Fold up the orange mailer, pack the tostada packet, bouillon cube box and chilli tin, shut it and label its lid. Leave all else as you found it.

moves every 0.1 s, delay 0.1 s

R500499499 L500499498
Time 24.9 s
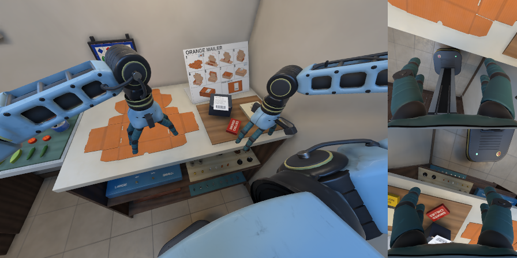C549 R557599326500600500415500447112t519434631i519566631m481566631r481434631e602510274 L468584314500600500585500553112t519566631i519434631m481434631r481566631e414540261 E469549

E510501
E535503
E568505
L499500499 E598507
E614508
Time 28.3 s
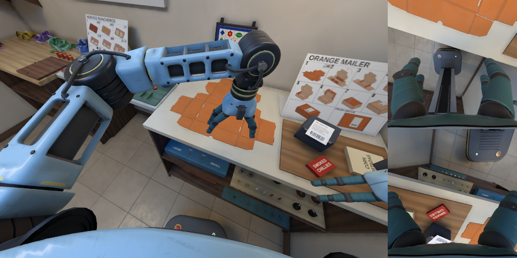C552 R605598269500600500401500513112t519406613i519594613m481594613r481406613e606509200 L529583316500600500599500487112t519566631i519434631m481434631r481566631e453539310 E508552

R499486499e501487501 L499486499e501487500
R499477499e500478500 L499477499e501478500
R499472499e500474500 L499472499e501474500
R499472499e501473501 L498473499e500473500
R499479499e502478502 L498479499e500478500
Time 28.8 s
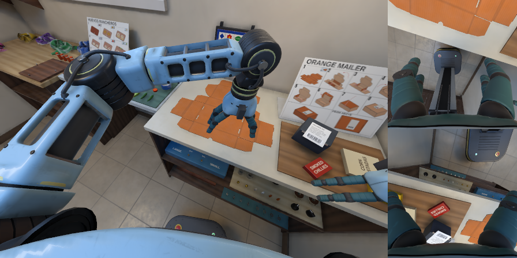C552 R605597269500600500401500513112t519405613i519594613m481594613r481406613e606509200 L529583316500600500599500487112t519566631i519434631m481434631r481566631e453538310 E508552

R499488499 L499488499
hold
hold
hold
hold
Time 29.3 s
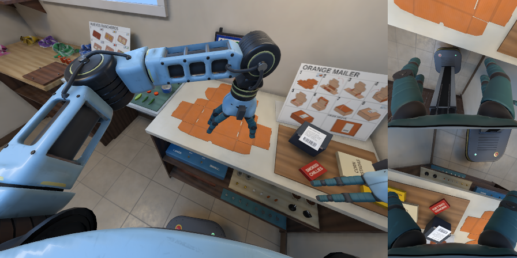C552 R605598269500600500401500513112t519405613i519594613m481594613r481406613e606509200 L529583316500600500599500487112t519566631i519434631m481434631r481566631e453539310 E508552

B500501498
B502504492
B504509482
B506514471
B509519461
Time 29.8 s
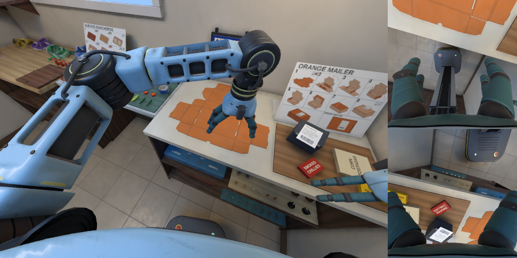C552 R605598269500600500401500513112t519405613i519594613m481594613r481406613e607509201 L529583316500600500599500487112t519566631i519434631m481434631r481566631e452539309 E508552

B511524451
B513528443
B515531436
B517533431
B518535426
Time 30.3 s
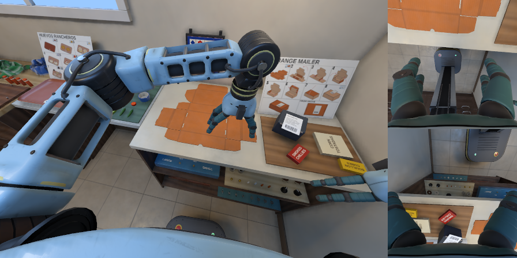C552 R605598269500600500401500513112t519405613i519594613m481594613r481406613e609509203 L529583316500600500599500487112t519566631i519434631m481434631r481566631e452539308 E508552

B519537423
B519538422
B519537423
B518536425
B517535428
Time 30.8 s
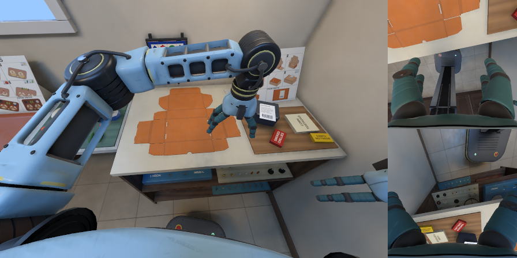C552 R605598269500600500401500513112t519405613i519594613m481594613r481406613e609509202 L529583316500600500599500487112t519566631i519434631m481434631r481566631e453539307 E508552

B516532432
B515529439
B512526447
B510522455
B508517464
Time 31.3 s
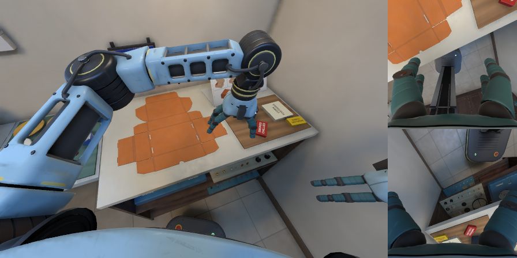C552 R605598269500600500401500513112t519405613i519594613m481594613r481406613e607509200 L529583316500600500599500487112t519566631i519434631m481434631r481566631e454539309 E508552

L499499498 B506512475
B503507486
hold
hold
B500500500
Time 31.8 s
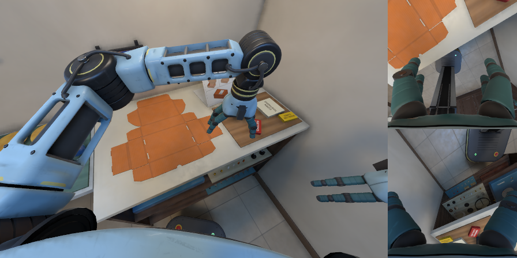C552 R605598269500600500401500513112t519405613i519594613m481594613r481406613e607509200 L529583316500600500599500487112t519566631i519434631m481434631r481566631e454539309 E508552

L499500499499499499500
L501502497496496496500
L505503494491490492500
L510504490484483487500e489514504
L515503488477474482500e480518504
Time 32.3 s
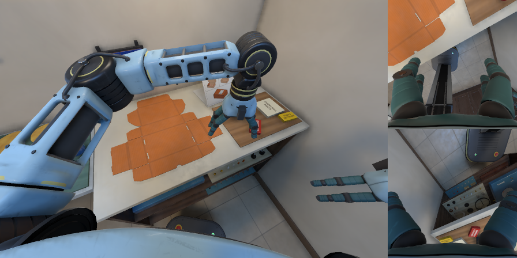C552 R605598269500600500401500513112t519405613i519594613m481594613r481406613e607509200 L530584315505600494600494493112t519566631i519434631m481434631r481566631e453540310 E508552

L519500488468465478500e476525505
L522493491459456475500e469533505
L523484499448447474500e463538502
L521474513437438474500e456543498
L514466534425431475500e451547493
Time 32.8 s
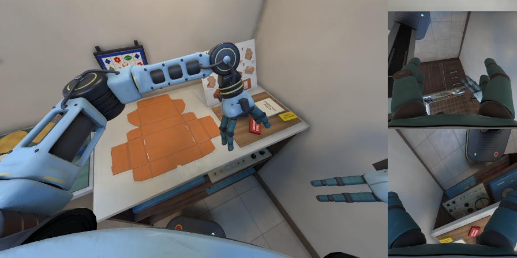C552 R605598269500600500401500513112t519405613i519594613m481594613r481406613e606509200 L539582311542584465586476545112t519566631i519434631m481434631r481566631e443550312 E508552

L501462561413426476500e445549486
L479467592401424476500
L450482621390423474500
L414509643382422469500
L374544651377421462500
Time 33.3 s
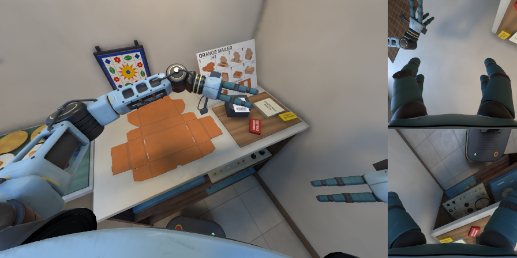C552 R605598269500600500401500513112t519405613i519594613m481594613r481406613e607509200 L537567342599509489502568573112t519566631i519434631m481434631r481566631e422568306 E508552

L333579643378418454500
L305603620388416449500
L303606588406418453500
L323592557426427461500
L351574531440438469500
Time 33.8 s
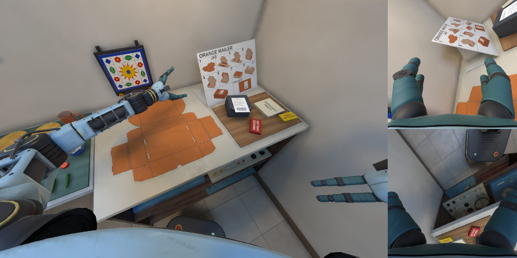C552 R605598269500600500401500513112t519405613i519594613m481594613r481406613e607509200 L470598395555517582552570451112t519566631i519434631m481434631r481566631e399578288 E508552

L376560511447447474500
L397551494450455475500
L417543479452461473500
L436534468455467471500
L455523463458473469500e493487498
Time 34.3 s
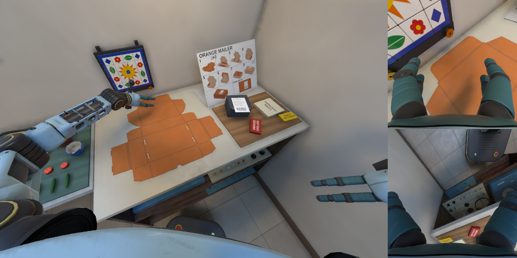C552 R605598269500600500401500513112t519405613i519594613m481594613r481406613e607509200 L423623397514565575596509474112t519566631i519434631m481434631r481566631e392573284 E508552

L472512461461479468500e495488499
L485500462466484467500e495488500
L494490464470487467500e495489499
L499483467474490467500e495489498
L501478471478492469500e496492499
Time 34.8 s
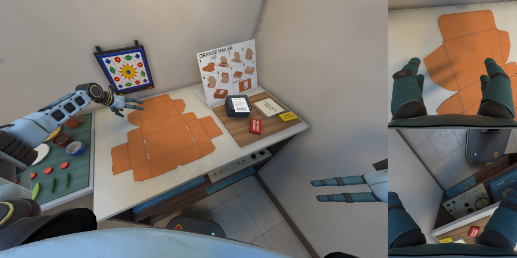C552 R605598269500600500401500513112t519405613i519594613m481594613r481406613e607509200 L414626381532585542592461509112t519566631i519434631m481434631r481566631e389568283 E508552

L501476474482494472500e496493499
L500475478485496476500e497494499
L500477481488497480500e497495499
L499481485490498484500e498494498
L500486489493499489500
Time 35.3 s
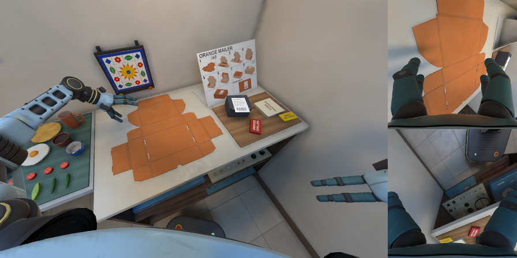C552 R605598269500600500401500513112t519405613i519594613m481594613r481406613e607509200 L415619372556578528573437526112t519566631i519434631m481434631r481566631e387565281 E508552

L500491494496499493500
L500496496
hold
hold
hold
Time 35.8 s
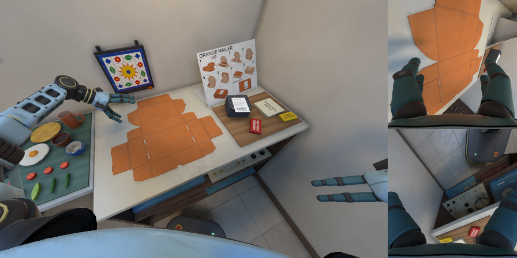C552 R605598269500600500401500513112t519405613i519594613m481594613r481406613e607509200 L415615370564573524566432531112t519566631i519434631m481434631r481566631e387564281 E508552

hold
hold
L501499499
L501498498
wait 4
R500500500
R501501502501500500500
R501503506502499501500e508508503
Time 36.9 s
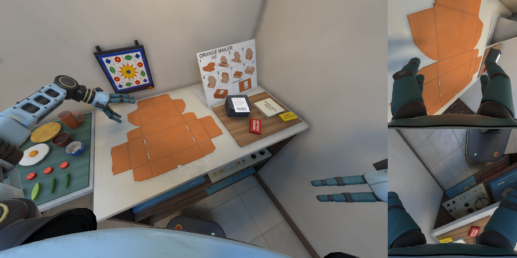C552 R605598269500600500401500513112t519405613i519594613m481594613r481406613e607509200 L415615369564573524566432531112t519566631i519434631m481434631r481566631e386564280 E508552

R501506511503499502500e514514504
R501509517504499503500e520522506
R501513523506499504500e524528509
R500516529507498504500e527535513
R497519535508498505500e529542517
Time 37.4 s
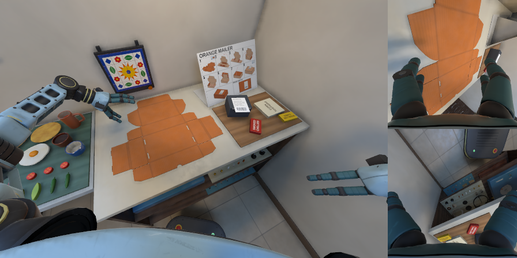C552 R606600274497600504401496512112t519405613i519594613m481594613r481406613e613515202 L415615370564573524566432531112t519566631i519434631m481434631r481566631e386564280 E508552

R494523541508497506500e530548524
R489526547509497506500e529555530
R482529553509497506500e527561535
R474531558510497506500e522565542
R465532562510496506500 L500500499
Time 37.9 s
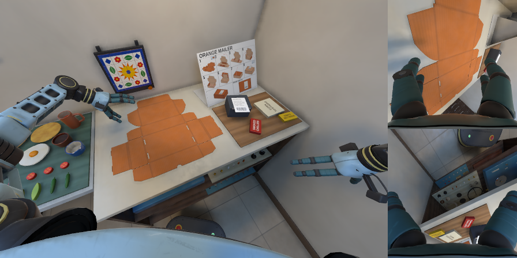C552 R602610292488598514401487507112t519405613i519594613m481594613r481406613e625535212 L415615369564573524566432531112t519566631i519434631m481434631r481566631e386564280 E508552

R455532566510495506500
R444531568510495506500
R431529569509494505500e486566569
R420525568510494504500e474561574
R408519565510492503500e463554576
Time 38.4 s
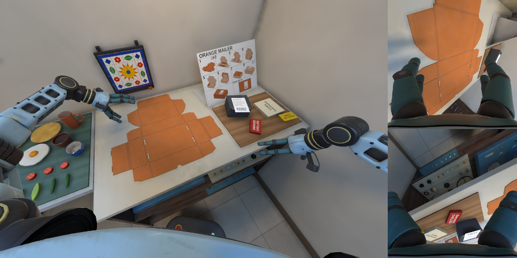C552 R584623318478595524403478499112t519405613i519595613m481595613r481406613e627563235 L415615369564573524566432531112t519566631i519434631m481434631r481566631e386564280 E508552

R399512560511492502500
R390505553511491502500
R385497546512491501500
R381490538513490500500
R381483528514490499500
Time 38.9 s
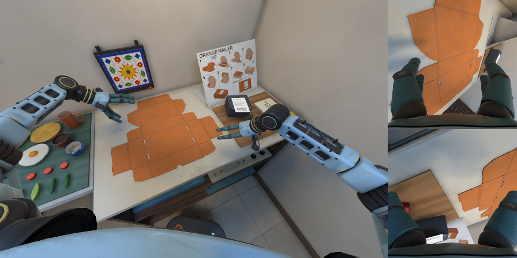C552 R544628342471590532404475484112t519405613i519595613m481595613r481406613e608581264 L415615369564573524566432531112t519566631i519434631m481434631r481566631e386564280 E508552

R383479518514490499500
R389477508513491498500
R397477500513492497500e426500530
R408480493512493495500
R420484487511494494500
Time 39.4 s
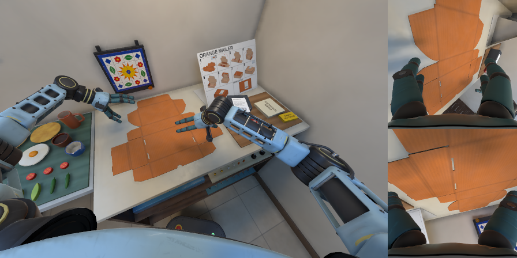C552 R499621350469585542407482468112t519405613i519595613m481595613r481406613e579584284 L415615369564573524566432531112t519566631i519434631m481434631r481566631e387564279 E508552

R433489484509495493500
R446492483508496493500
R458494484507497494500
R469495487506498495500
R479496490505499496500
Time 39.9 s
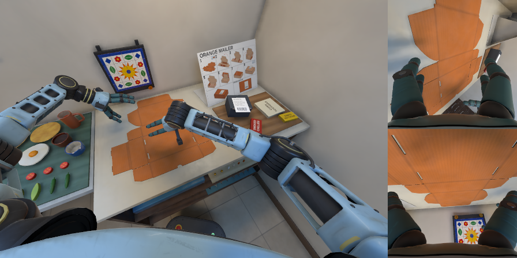C552 R472617345474582550408495461112t519405613i519595613m481595613r481406613e557581288 L415615369564573524566432531112t519566631i519434631m481434631r481566631e387564280 E508552

hold
R495498496
hold
hold
hold
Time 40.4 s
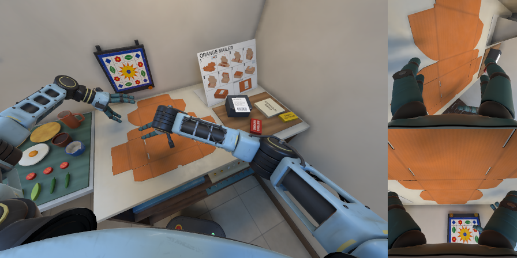C552 R467616343476581554408500460112t519405613i519595613m481595613r481406613e552580288 L415615369564573524566432531112t519566631i519434631m481434631r481566631e387564280 E508552

hold
hold
R502499498
hold
R502499498
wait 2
R501507498502499501500 L501508499t500488500i500512500m500512500r500488500
R501517498503499501500 L501516499501501500500
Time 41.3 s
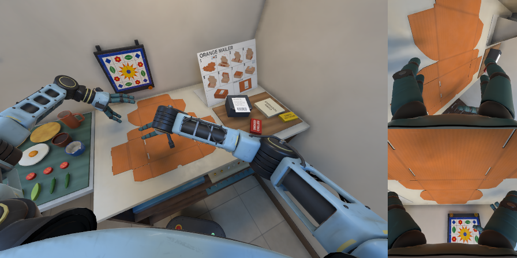C552 R467616343476581554408500460112t519405613i519595613m481595613r481406613e552580288 L415615369564573524566432531112t519566631i519434631m481434631r481566631e387564280 E508552

R502529498505499502500 L502524498t500489500i500511500m500511500r500489500
R501537498506500503500 L502526498t500489499i500510499m500510499r500490499
R501538497506500503500 L501527498t500489498i500511500m500511500r500489500
R501535497505500502500 L501528499t500489493i500511495m500511495r500489495
R501527498 L501528499t500485485i500512489m500512489r500488489
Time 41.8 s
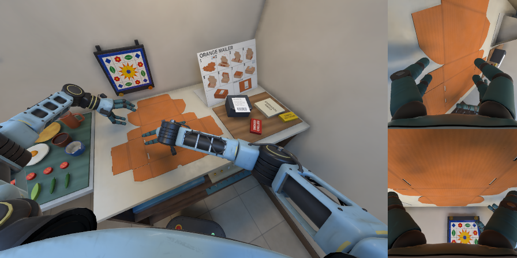C552 R467628343474576559409500459112t519405613i519595613m481595613r481406613e554586285 L415625369564573524566431530077t519545630i519452631m481452631r481548631e388567281 E508552

R501519498502500501500 L501527499t500485484i500517483m500517483r500483483
R501511498 L501519498t500493496i500509497m500509497r500491497
R501505498501500501500 Lt500493498i500516494m500516494r500484494
R501501499 Lt500498497i500504494m500504494r500496494
Li500500494m500500494r500500494
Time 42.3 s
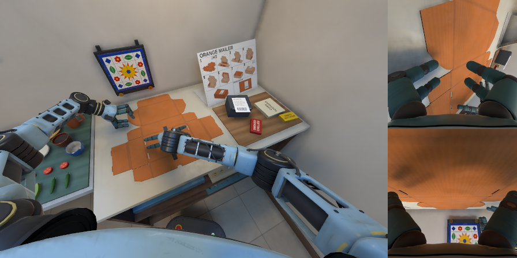C552 R467635343473575561409500459112t519405613i519595613m481595613r481406613e554589283 L415633369564573524566431530041t519529617i519472620m481472620r481528620e391571283 E508552

R501499499 Li500498494m500498494r500502494
Lt500495497i500505498m500506497r500495498
R501500499 Lt500500499i500500499m500500499r500500499
R501506499 L501500498i500500499m500499499r500501499
R500513498 L500501498
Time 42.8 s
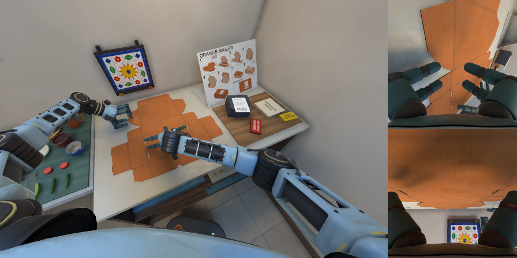C552 R467635343473574561409500459112t519405613i519595613m481595613r481406613e554589283 L415633369564573524566432530037t519526612i519473614m481474613r481527614e391571283 E508552

R500517498 L500502498i500499499r500501499
R500516498 L500504498
R501514498 L501504498
R501512499 L501504499
R501510499 L501503499
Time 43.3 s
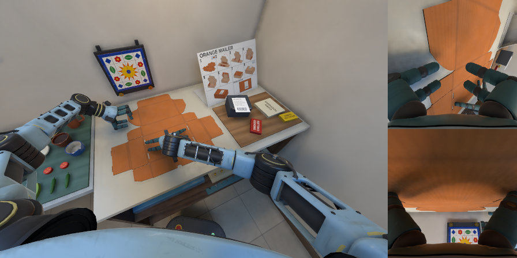C552 R467641343473574561409500459112t518405612i519595612m481595613r481406613e553591282 L415635369564573524566431530040t519528612i519472613m481472613r481528613e392572283 E508552

R501510499500499500500 L501504499
R500510498500496499500i500498501 L501504499
R500509497500493499500t502502502 L501504500
R500509497t503503503
R501509498501495499500t503504504i500498501
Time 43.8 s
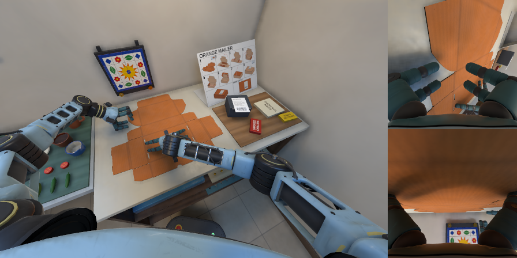C552 R466641343470575560410499457112t517403610i519594613m481595613r481406613e553591282 L415637369564573524566431530040t519528612i519472613m481472613r481528613e392573284 E508552

Rt503505505
Rt503506506
Rt502507506
Rt502508507i500500499
Rt502509507i500501499
L501505500
Rt503507506i500501499 L502510501
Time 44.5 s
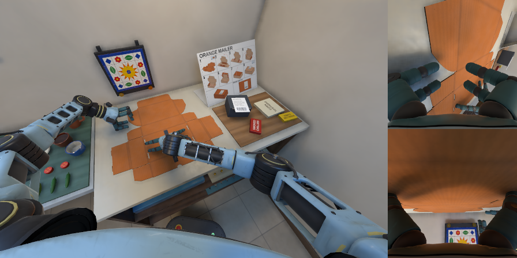C552 R466641343470575559410499456112t518405612i519594613m481595613r481406613e553591283 L415637370564573524566432530040t519528612i519472613m481472613r481528613e392573285 E508552

L502510501
Rt503505504 L503507502
L504503503
Ri500499501 L506502504
L507501504
